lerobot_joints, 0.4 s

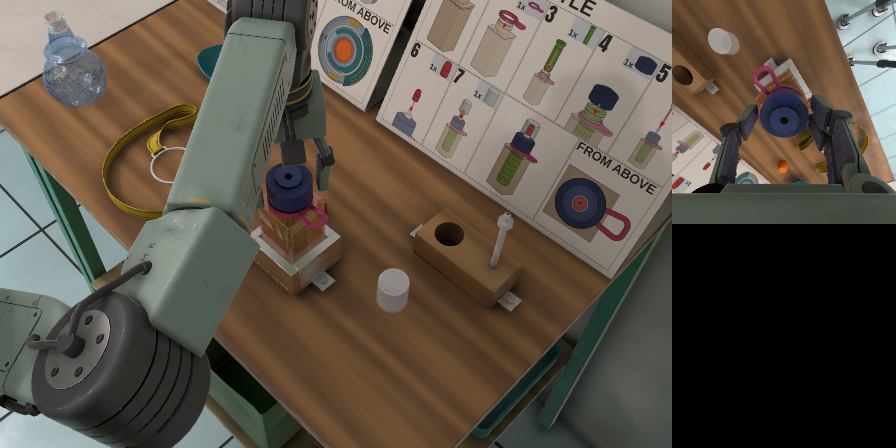R joints 67 117 -74 110 -59 95 160, 641 -32 162, 0 0 -100, -93 36 0, 66. Torso joints 572. Camera 386 -564 863, 31 51 -80, 86 -52 0
{"j1.pos": 66.9, "j2.pos": 116.6, "j3.pos": -73.8, "j4.pos": 110.2, "j5.pos": -59.5, "j6.pos": 94.6, "j7.pos": 159.6, "grip.pos": 55, "t1.pos": 572.5}

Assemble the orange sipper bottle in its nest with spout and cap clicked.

{"j1.pos": 66.0, "j2.pos": 114.1, "j3.pos": -72.0, "j4.pos": 110.0, "j5.pos": -61.1, "j6.pos": 97.2, "j7.pos": 144.6, "grip.pos": 55, "t1.pos": 572.5}
